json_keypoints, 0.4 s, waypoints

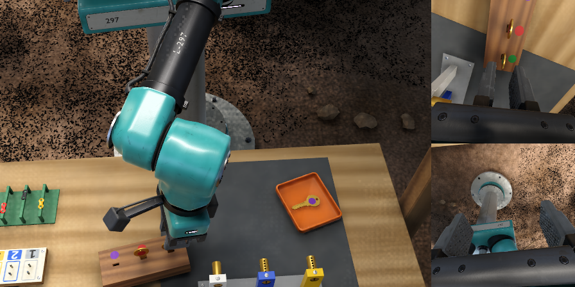R 504 -246 334, 0 0 -100, 0 -100 0, 94. L 804 -85 87, 3 -20 -98, -100 -9 -1, 22. Camera 1164 -86 793, -59 10 -80, 17 98 0
{"right": {"points": [504.3, -246.1, 453.5, 504.3, -189.2, 333.5, 504.3, -303.2, 333.6]}, "left": {"points": [800.6, -60.9, 204.0, 783.1, -87.3, 86.4, 824.7, -83.5, 86.7]}}

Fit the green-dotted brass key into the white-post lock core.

{"right": {"points": [504.2, -246.2, 453.6, 504.2, -189.2, 333.6, 504.2, -303.2, 333.6]}, "left": {"points": [802.2, -69.5, 196.0, 785.2, -96.7, 78.5, 826.8, -93.2, 79.1]}}
